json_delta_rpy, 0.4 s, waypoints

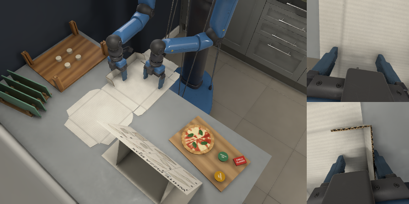R 507 -109 21, 5 5 -100, 2 -100 -5, 67. L 422 59 17, 18 0 -98, -1 -100 0, 94. Base. Camera 1082 635 1109, -42 -37 -83, -65 76 -1

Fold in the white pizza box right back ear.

{"right": {"position": {"x": 1.3, "y": 9.6, "z": -15.2}, "rotation": {"roll": -5.7, "pitch": 0.0, "yaw": 0.0}, "grip": 0.70}, "left": {"position": {"x": -5.8, "y": 9.6, "z": 28.0}, "rotation": {"roll": -2.2, "pitch": 0.7, "yaw": 0.6}, "grip": 0.57}, "base": {"forward": 0.0, "left": -0.1, "turn_left": -0.1}}
